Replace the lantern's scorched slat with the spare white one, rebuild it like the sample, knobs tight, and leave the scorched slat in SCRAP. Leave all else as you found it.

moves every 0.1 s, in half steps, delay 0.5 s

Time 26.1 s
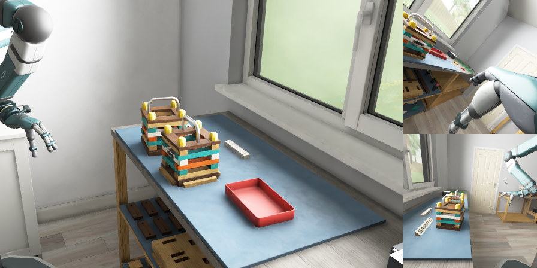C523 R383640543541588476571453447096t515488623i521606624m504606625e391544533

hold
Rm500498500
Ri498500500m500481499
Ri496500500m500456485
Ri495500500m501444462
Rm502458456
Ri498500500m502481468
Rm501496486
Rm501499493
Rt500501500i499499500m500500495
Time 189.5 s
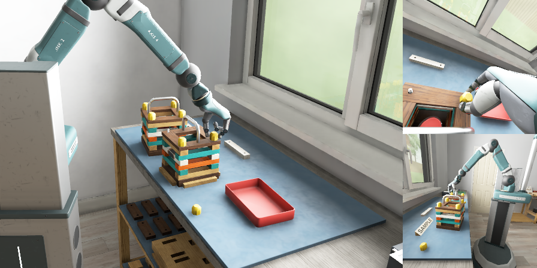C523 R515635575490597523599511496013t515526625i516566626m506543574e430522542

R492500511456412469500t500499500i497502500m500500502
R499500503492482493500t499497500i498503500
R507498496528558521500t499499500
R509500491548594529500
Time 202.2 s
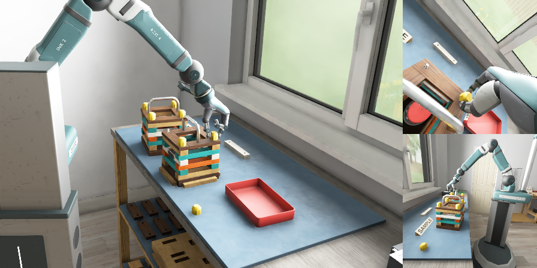C523 R515635575496599484586511549011t516528624i515563624m507544572e430523544

R499500485560600506500t501515497i502489498m500500499
R498500492534554500500t503531490i504475490m500500497
R501500502485476501500t505541482i507465480
R503498510451420497500m500500497
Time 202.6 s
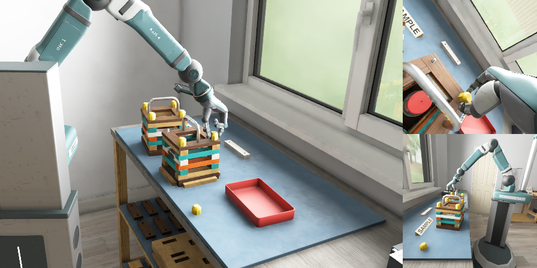C523 R515635575494599486588511546016t515524624i515566624m507544574e431523543

R501498513444400490500t505540481i507464480m500500497
R495500512447398479500t501522493i503481493m500500499
R491500512449398469500t499500500i500501500m500500501
R495500507472444481500t499498500i499503501m500500502
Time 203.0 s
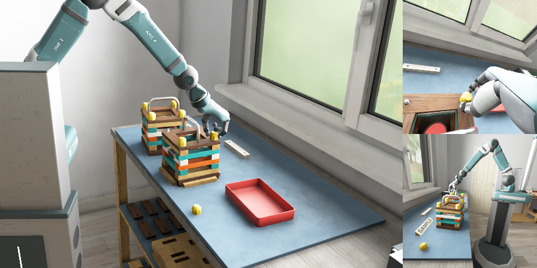C523 R515635575492596528599511490011t515527624i516564625m507544573e429522541

R504500498512524509500i500502500
R508500493539580526500
R509500491550598525500
R502500487556602515500i500498501m499500503
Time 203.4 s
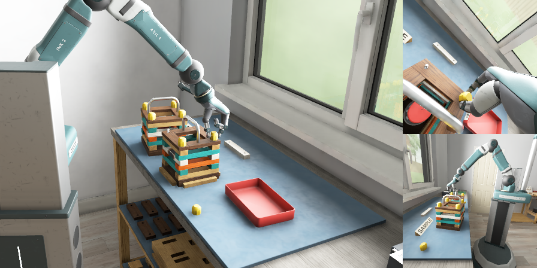C523 R515635575496599485586511549011t516528624i516563624m507544569e430523543

R499500485560602506500t500501500i500499501
R498500492535556501500i500502500
R502500504484476500500t501516496i502487496m500500499
R504498511451420497500t503531489i504472488m500500497
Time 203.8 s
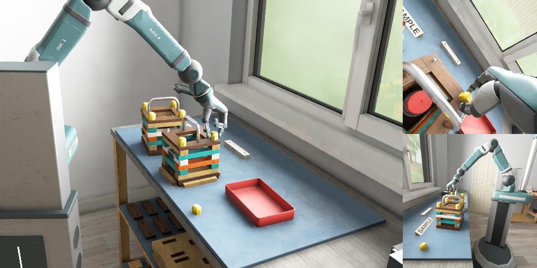C523 R515635575495599486588511546015t515525624i515566624m507544571e431523543

R500498512444400490500t505541481i507463481
R495498512446396480500t502522493i498480491m500500499
R494498510449398469500t502498501i490503501m500500502
R494500506461422471500t503496500i496508501
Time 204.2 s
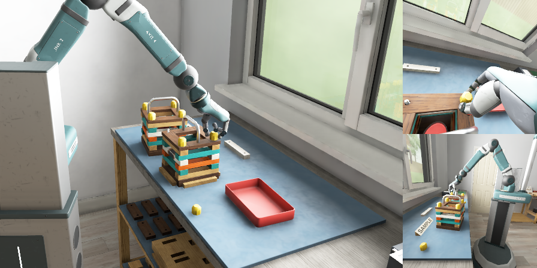C523 R515635575492596528599512489015t515525624i515566625m506544574e429522541

R498500501480462484500t501498500i498507501
hold
R501502502500498500500i499501500
R499500503500500500500
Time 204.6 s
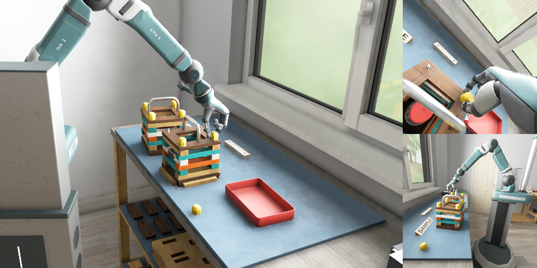C523 R515635576496599484586511549008t512528624i520559624m506544571e430523544

hold
hold
R498500501
hold
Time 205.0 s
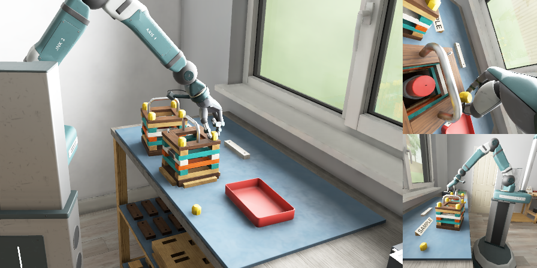C523 R515635575517594469566512574016t516524624i516567625m506544573e429522544

hold
Rt500501499
hold
R500498500504506503500
R505498497520540516500t499502500
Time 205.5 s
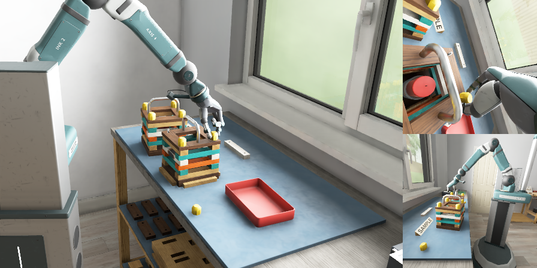C523 R515635576517594470566512574016t515524624i516567625m506544573e429522544

R510496492539578529500
R509498488550598529500t500501500
R507500487553602521500t500499501i499497501m500500501
R501500486558600509500t501503500i500499500
R498502488554586502500t502517496i502486496m500500499
R498500496512518500500t504533488i505471487m500500497
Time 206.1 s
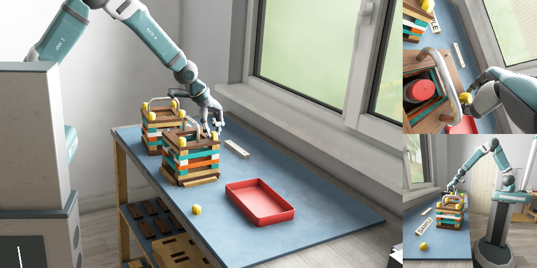C523 R515635576509596474574511567016t515524623i516567625m506544573e429522544

R504498507463444500500t505541481i507462480
R502498512444406494500m500500497
R498498513444398485500t503530488i504472487
R494498510447398474500t500511497i501491497m500500501
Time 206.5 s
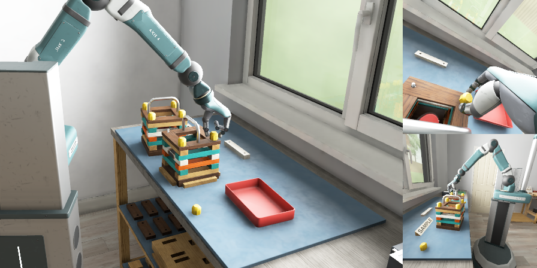C523 R515635575489598517599511504015t515524624i515566625m506544574e430522542

R493500508456412469500t499499500i502502501
R499498503491480491500t497499499i501503500
R509498495527556520500i501502500
R510500490548594529500t498501500
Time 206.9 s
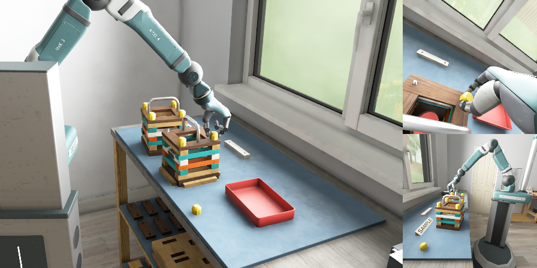C523 R515635575488599502596511524010t516528624i516563624m506544571e431523543

R505500488553602521500t500506500i499497500m500500502
R499498487558600509500t502523494i501482494m500500501
R498500488553586501500t504537485i504468486m500500497
R501500497512518500500t504532487i504472487m500500497
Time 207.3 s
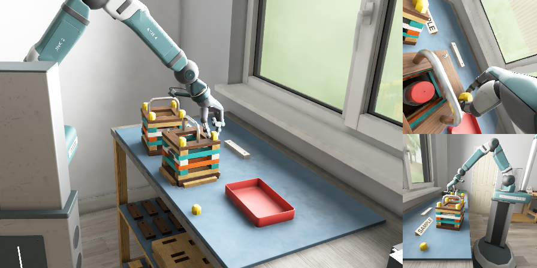C523 R515635576508596475575511565013t517526624i517565625m506544571e429522544

R504498507463444500500t503525491i503477491m500500497
R502496512444406494500t503518495i502483495m500500497
R499498514444396485500t502515496i501486496m500500498
R495500512446396473500t499506499i502495499m500500501
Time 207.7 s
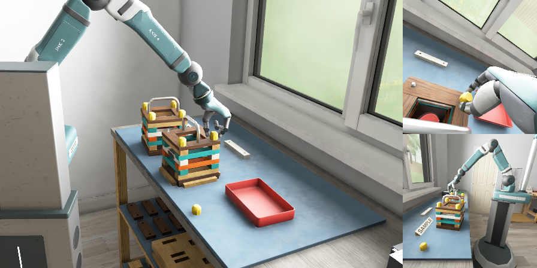C523 R515635575488598517599511504012t515527624i516565625m506544573e430522542

R491500509456412469500t498500500i501501500
R497500504490482494500t498499499i501503500
R507498496528556521500
R510500492548592529500
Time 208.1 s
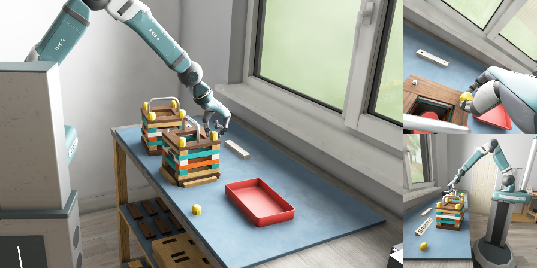C523 R515635575488599502597511524011t516528624i515564624m506544569e430523542

R506500490553600521500t501500501i498497501m500500505
R499500487558602509500t501507499i499497499m500500504
R497500486554586502500t503523494i502481494m500500501
R500500496512518500500t504537485i505468485m500500497
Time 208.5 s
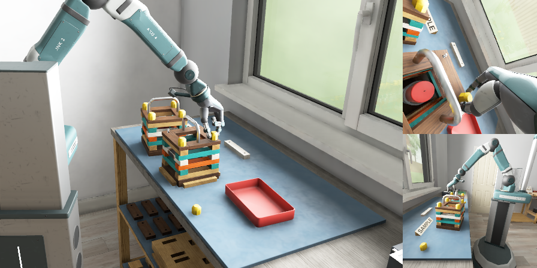C523 R515635575508596475575511565014t515526624i517566625m506544569e429522544

R504498507465444499500t506539482i506464481
R502498512444406494500t506539481i506463480m500500497
R498498513444396485500t504531487i504471487
R495500512447396474500t500511497i501490497m500500501
